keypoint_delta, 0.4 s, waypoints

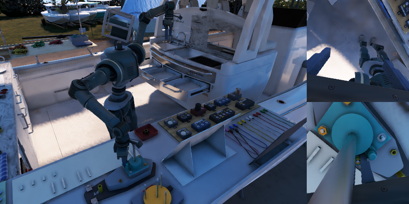R -149 776 720, 0 100 0, 1 0 -100, 12. L 115 330 1574, 0 100 0, -31 0 -95, 110. Base. Camera 865, 0 51 86, 100 0 0

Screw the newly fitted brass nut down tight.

R500499500523501509478501490 L500500500 B500500500
